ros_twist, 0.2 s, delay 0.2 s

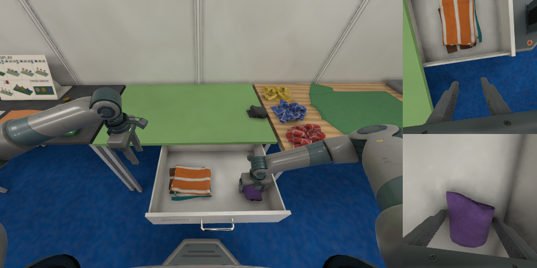R 448 -272 656, 0 -10 -99, 2 -99 10, 108. L 476 264 953, 1 0 -100, -100 -2 -1, 51. Base. Head 0 48. Camera 134 0 1466, 67 0 -75, 0 -100 0

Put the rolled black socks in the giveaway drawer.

right_twist: {linear: {x: 0.001, y: -0.001, z: 0.111}, angular: {x: 0.06, y: 0.00, z: 0.00}}
right_gripper: {position: 0.112}
left_twist: {linear: {x: 0.000, y: 0.000, z: 0.000}, angular: {x: 0.00, y: 0.00, z: 0.00}}
left_gripper: {position: 0.051}
cmd_vel: {linear: {x: 0.000, y: 0.000}, angular: {z: 0.00}}
head: {pan: 0.00, tilt: 0.00}
